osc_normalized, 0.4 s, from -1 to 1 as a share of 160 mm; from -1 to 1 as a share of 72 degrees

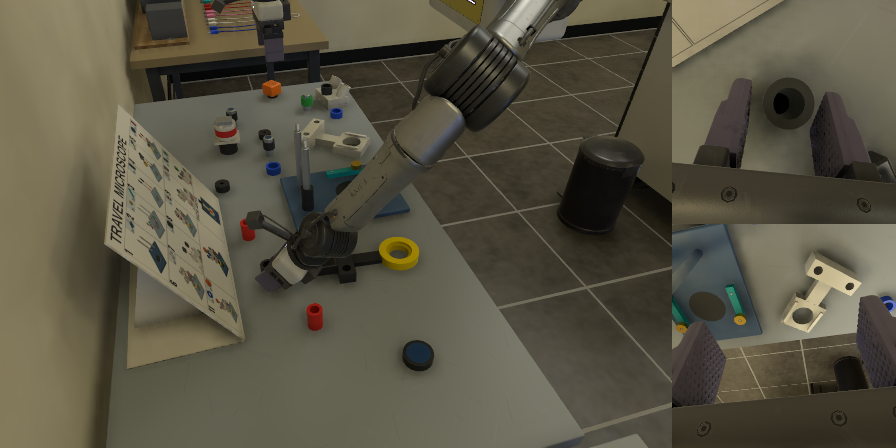R 489 -84 296, 0 0 -100, 0 -100 0, 94. L 583 352 38, 50 -43 -75, -64 -77 0, 44. Base. Camera 645 1016 694, -21 -74 -64, -96 27 -1

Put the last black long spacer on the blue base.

[0.000, 0.000, 0.000, 0.000, 0.000, 0.000, -1.00, 0.000, -0.002, -0.001, 0.000, 0.000, 0.000, 0.19, 0.000, 0.000, 0.000]
